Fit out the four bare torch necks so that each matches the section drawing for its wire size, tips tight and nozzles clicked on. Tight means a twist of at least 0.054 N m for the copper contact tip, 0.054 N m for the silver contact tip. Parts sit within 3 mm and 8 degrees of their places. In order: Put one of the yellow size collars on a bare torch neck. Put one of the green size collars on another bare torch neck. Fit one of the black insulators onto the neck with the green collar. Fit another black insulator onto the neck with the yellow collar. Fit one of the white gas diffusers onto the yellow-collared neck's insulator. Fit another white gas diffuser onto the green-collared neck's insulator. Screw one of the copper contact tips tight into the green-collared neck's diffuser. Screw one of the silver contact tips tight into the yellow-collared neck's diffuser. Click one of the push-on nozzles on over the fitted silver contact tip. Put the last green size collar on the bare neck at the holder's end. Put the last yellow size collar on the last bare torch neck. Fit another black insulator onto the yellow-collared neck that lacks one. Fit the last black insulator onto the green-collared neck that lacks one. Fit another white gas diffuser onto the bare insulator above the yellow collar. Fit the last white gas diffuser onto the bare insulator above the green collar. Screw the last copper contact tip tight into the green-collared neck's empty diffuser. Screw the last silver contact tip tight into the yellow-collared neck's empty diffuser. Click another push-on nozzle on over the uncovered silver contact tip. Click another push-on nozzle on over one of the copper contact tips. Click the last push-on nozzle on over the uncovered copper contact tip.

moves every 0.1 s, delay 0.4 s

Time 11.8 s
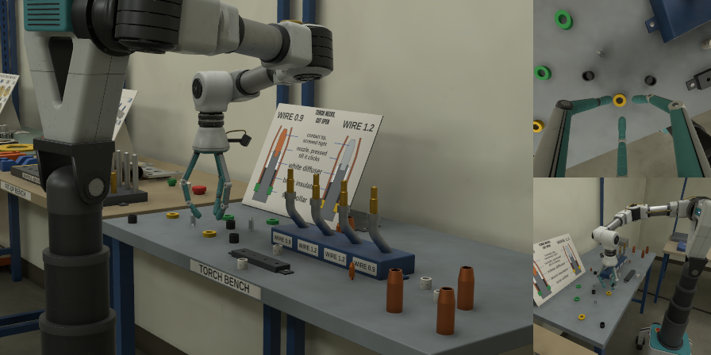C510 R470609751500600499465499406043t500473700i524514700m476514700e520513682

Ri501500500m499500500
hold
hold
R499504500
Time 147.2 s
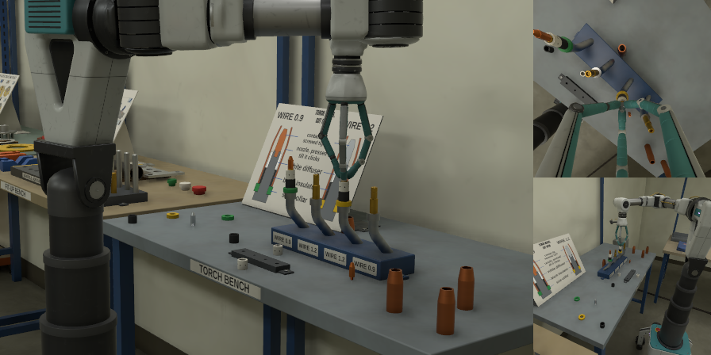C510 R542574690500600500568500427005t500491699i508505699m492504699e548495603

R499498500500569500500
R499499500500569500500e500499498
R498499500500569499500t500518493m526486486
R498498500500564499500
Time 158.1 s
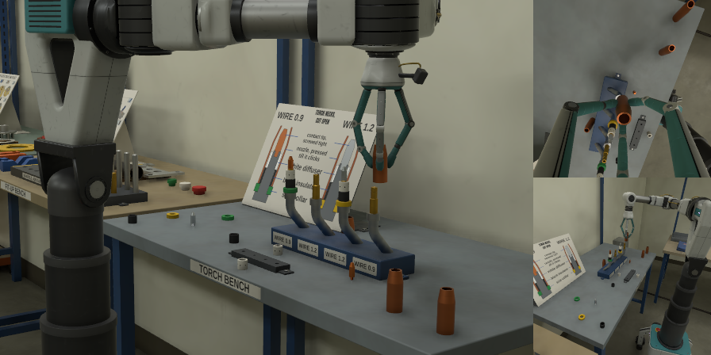C510 R555564670500600500407500463021t500485698i516510699m486510699e543496580

R484503522500497500500i461478480m537478480
R491511512500498500500
R495512505
R497508500
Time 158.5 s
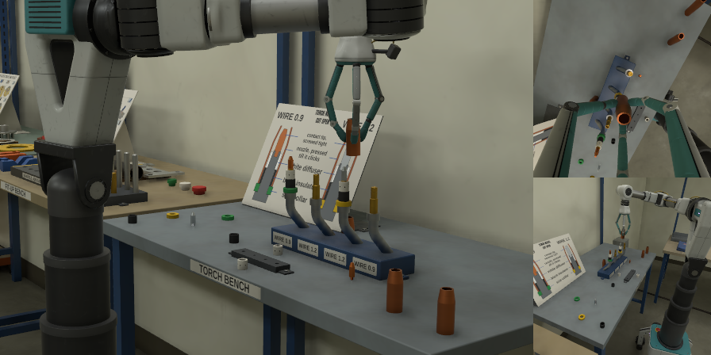C510 R544554686500600500413500452021t500485698i516510699m486510699e547492597

R498503499501500500500
hold
hold
hold
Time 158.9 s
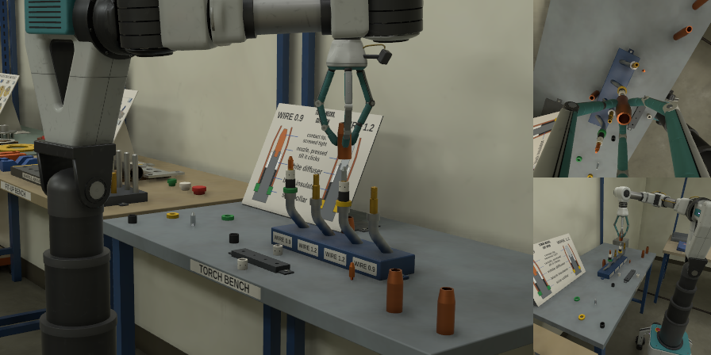C510 R542558691500600500414500450021t500485698i515510699m486510699e548493603

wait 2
R499505501498500501500
R500511502497500502500
R500515502
R499514501499500501500
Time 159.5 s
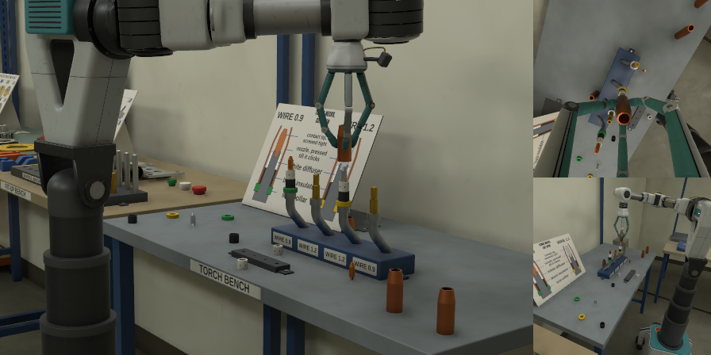C510 R542559690500600500414500450021t500485698i515510699m486510699e548493602

R498513500
R498513500t500526490i461479480
R499514501
R499515500
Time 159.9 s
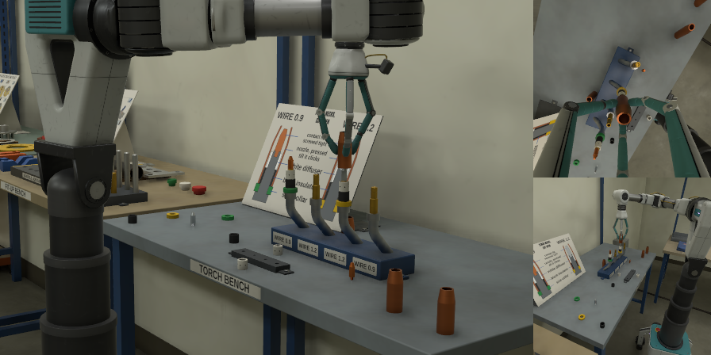C510 R542563691498600498414497450021t500485698i515510699m486510699e549495604

R498515500
R498515500
R498514500
R498514500
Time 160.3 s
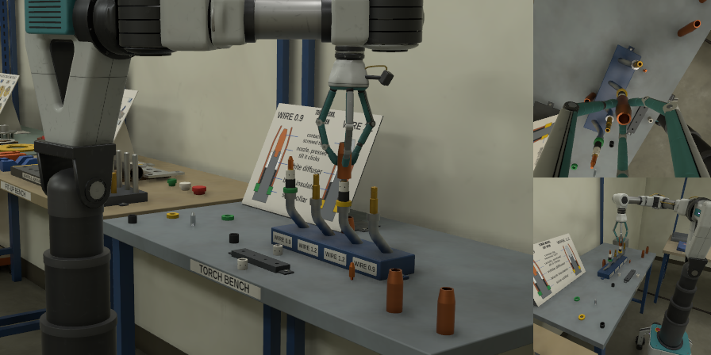C510 R542568691498600498414497450021t500485698i515510699m486510699e549497604

R498513500
R499514500
R499514500
R499517500
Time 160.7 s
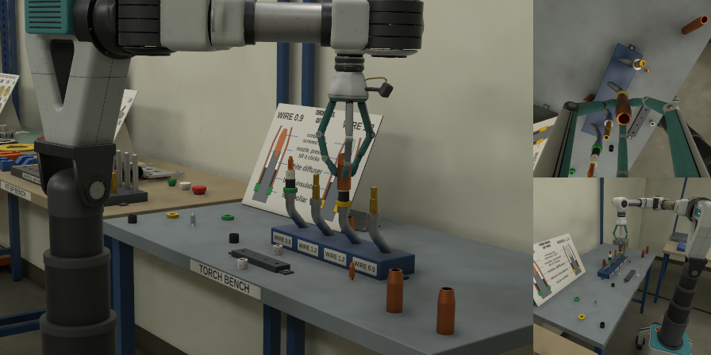C510 R542574691498600498414497450021t500485698i515510699m486510699e549499604

R499516500
R498513500e500501498
Re500499497
hold
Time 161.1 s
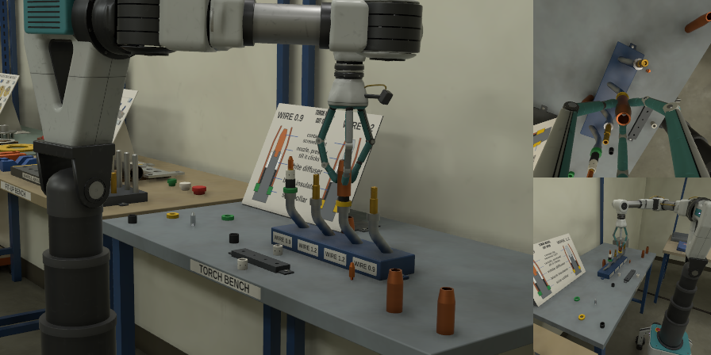C510 R542578691498600498414497450021t500485698i515510699m486510699e549501604

hold
hold
R498502500
R498498500
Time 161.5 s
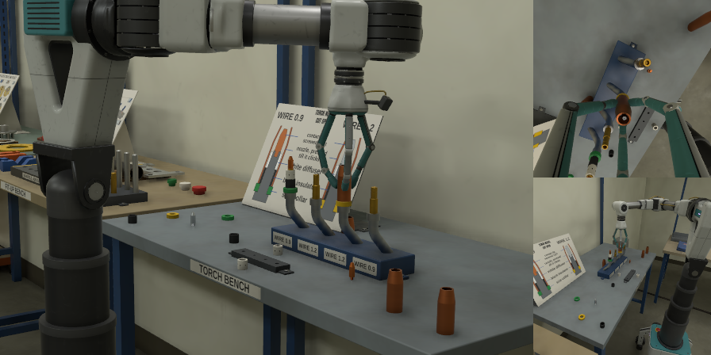C510 R542580691498600498414497450021t500484698i515510699m486510698e549501604

R498496500
R498494500
R498494500
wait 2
R498498500
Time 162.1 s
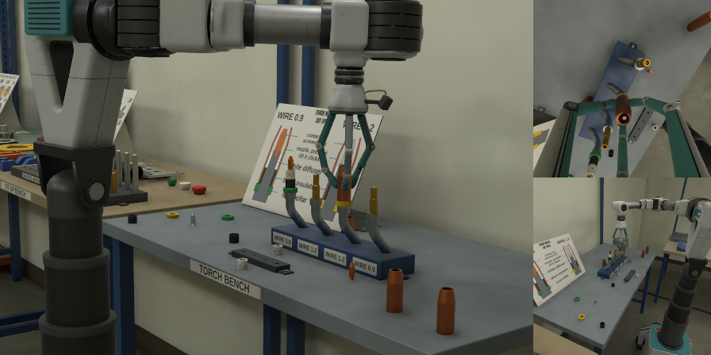C510 R542580691498600498414497450021t500484698i515510699m486509698e549501604

hold
hold
hold
R498498500
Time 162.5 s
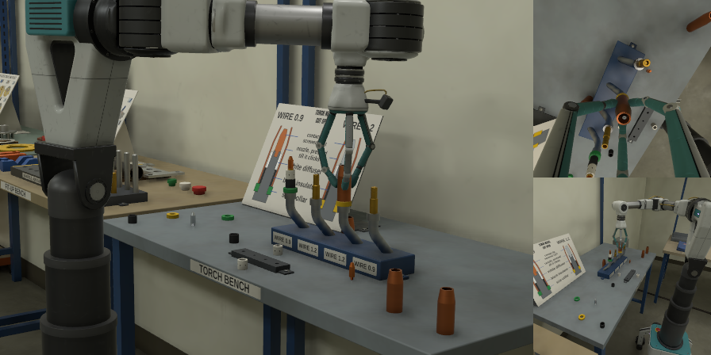C510 R542580691498600498414497450021t500484698i515510699m486509699e549500604

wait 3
R498497500t500518494i472484487m527485488
R498495500t500505498i491495497m508496497
R498495500500499500500t500499500i501500500m499500500
Rt500499500i501501500m499501500
Rt500499500i501501500m499501500
R499497500t500499500i501501500m499501500
R499493500t500497500i503502500m497502500
R499486500500501500500
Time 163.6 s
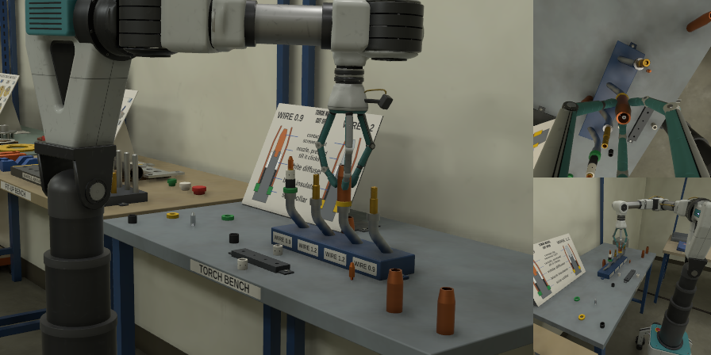C510 R542579691498600498414497449024t500482699i517510700m485510699e549500604

R498476500t500497500i502501500m497501500
R498468500t500498500i501500500
R498462500t500498500
R498461500i500499500
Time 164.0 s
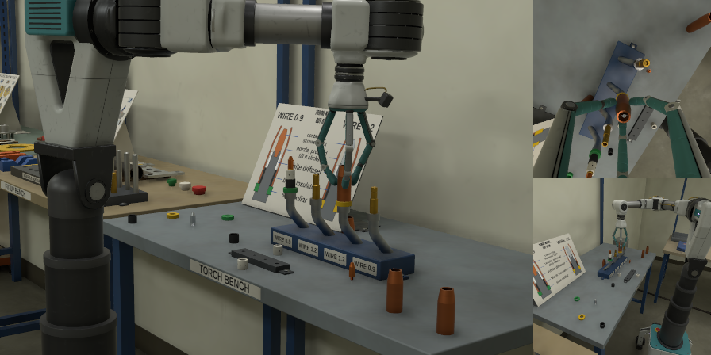C510 R542578691498600498414497449029t500480699i519512700m483511699e549500604

R498468500i500499500m499500501
R499476500t500499501
R499486500m499500500
hold
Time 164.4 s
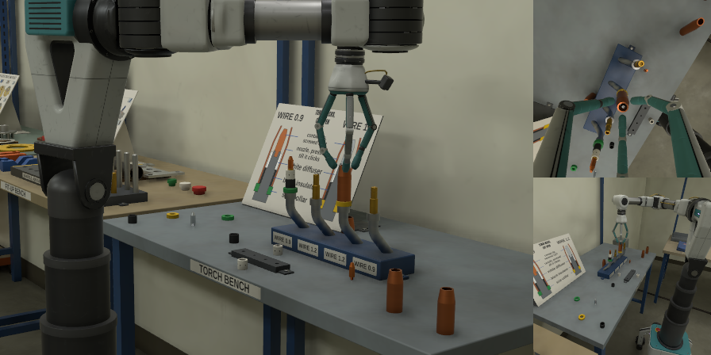C510 R542568691498600498414497450035t500477699i521513700m480512699e549497604

hold
hold
hold
hold
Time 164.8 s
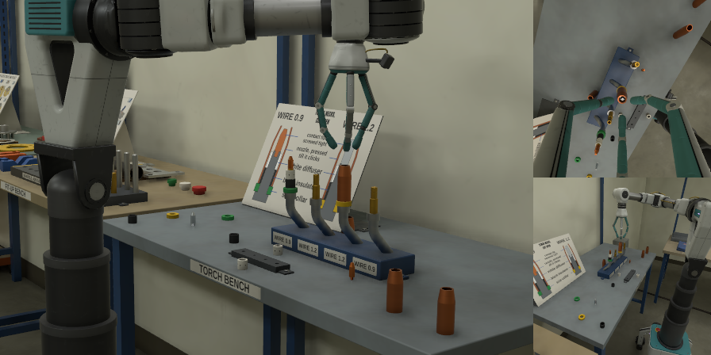C510 R542559691497600498414497450036t500475700i521512700m479512700e549494604

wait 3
B499503500
B496512500
R497499501 B492526500
B488539500
B485549500
B483555500
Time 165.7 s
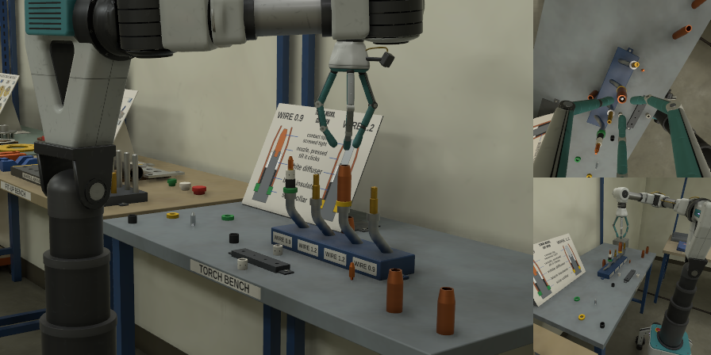C510 R542559691497600498414497450036t500475700i521512700m479512699e548494604

B481557500
B481555500
B483551500
B486544500
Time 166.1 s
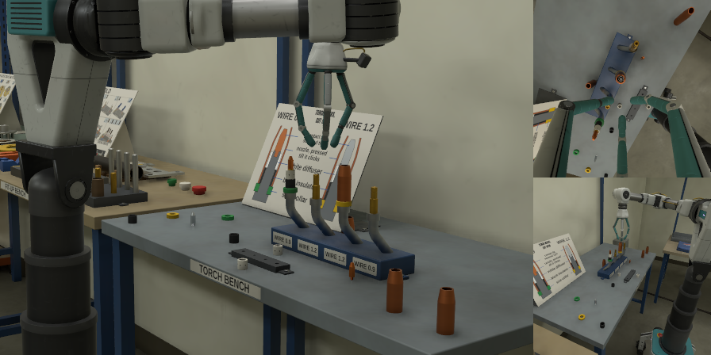C510 R528559698497600498414497450036t500475700i521512700m479512699e534493614

B489534500
B492522500
B496510500
hold
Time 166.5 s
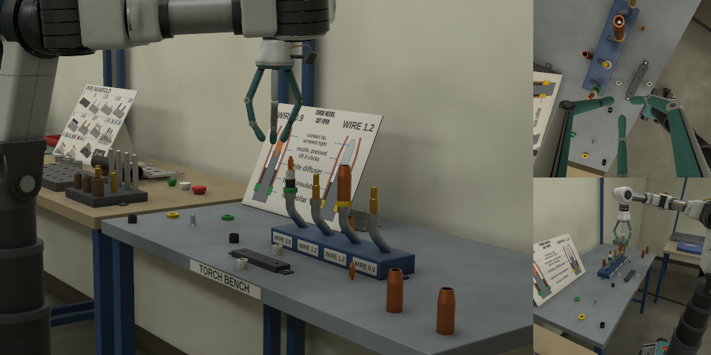C510 R503558711498600498414497449036t500475700i521512700m479512699e511493624

hold
hold
hold
hold
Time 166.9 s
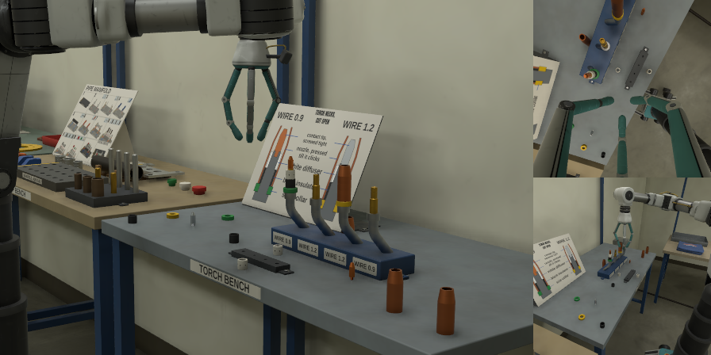C510 R493558716498600498414497450036t500475700i521512700m479512699e500494627

hold
hold
hold
hold
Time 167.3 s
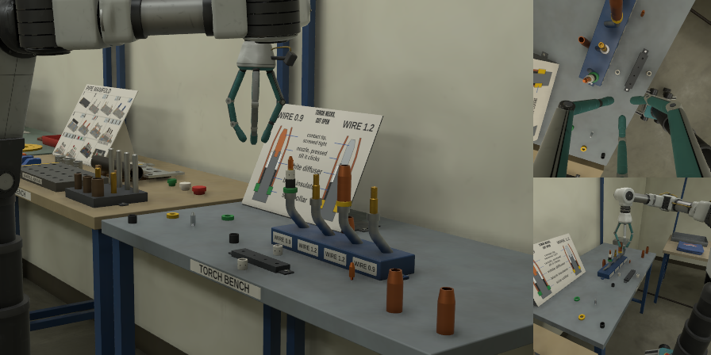C510 R495559714497600498414497450036t500475700i521512700m479512699e501494627

hold
R497503507t500497500i503501500m498501500
R495508515
R492516530m498501500
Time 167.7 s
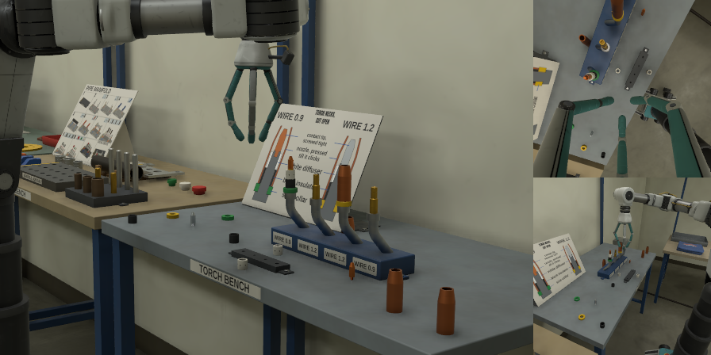C510 R494559715498600498414497450036t500475700i521512700m479512699e501494629

R491522542
R488529553
R487533559501500499500
R486535562
R485536563
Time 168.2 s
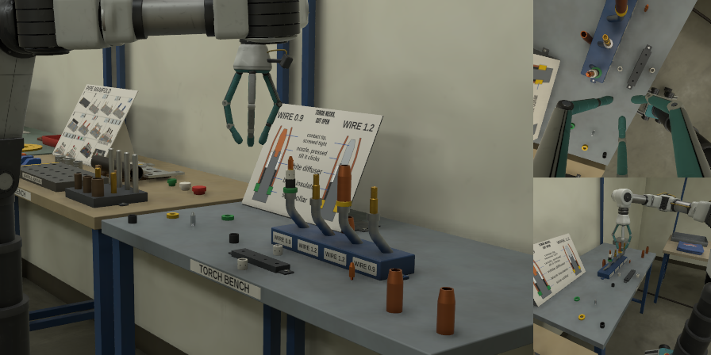C510 R493562720497600498414497450041t500473700i524513700m477513699e501495633

R485536563502500498500
R486536563
R486536563
R486536563
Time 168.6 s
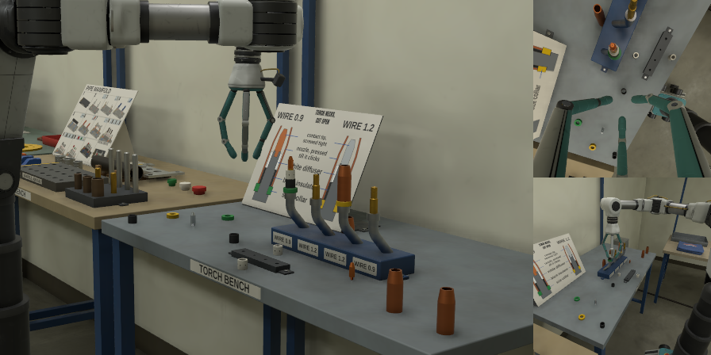C510 R489573740497600498414497450042t500472700i524513700m477514699e500499653

R486537563502500498500
R487537562
R488535557
R489534551
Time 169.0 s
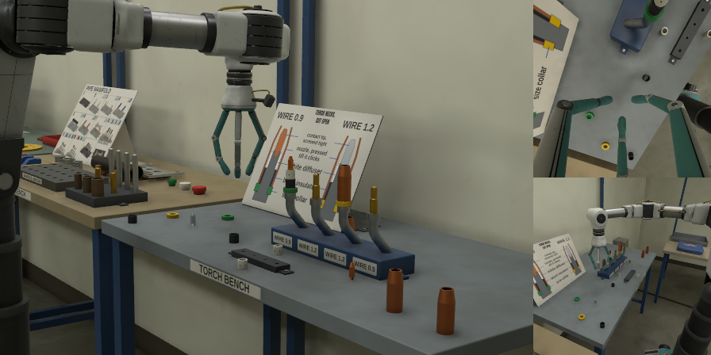C510 R485587763498600498414498450042t500472700i524513700m477514699e494506676

R491531541
R493527531
R496521518
R498516508
